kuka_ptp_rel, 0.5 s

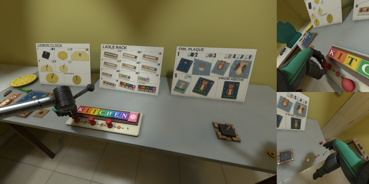R joints 115 90 -85 126 -114 100 -106, 422 -412 270, -1 0 -100, 69 -72 -1, 96, tips 15 -12 123, 21 106 124, 4 106 125, -13 107 122, -28 104 102. L joints 65 82 -74 123 39 -90 106, 435 409 59, 1 4 -100, -48 -88 -4, 18, tips 15 -31 123, 24 -66 125, 5 -64 124, -10 -40 60, -21 -40 55. Torso joints 233. Base. Head 11 32. Camera 149 18 495, 76 17 -63, 20 -98 -3

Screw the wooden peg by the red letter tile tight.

R: PTP_REL {A1 -0.05, A2 -0.04, A3 -0.05, A4 -0.16, A5 -0.03, A6 -0.11, A7 -0.08}
L: PTP_REL {A1 -3.23, A2 15.03, A3 -0.07, A4 -1.35, A5 15.38, A6 44.57, A7 -57.35}
L: GRIP(3.3)
L: SET_thumb({thumb_x 0.0, thumb_y -1.0, thumb_z -0.4})
L: SET_ring({ring_x -0.4, ring_y -0.4, ring_z -2.1})
L: SET_little({little_x -0.6, little_y -1.1, little_z -3.0})
SET_base({forward 0.1, left 0.1, turn_left 0.05})
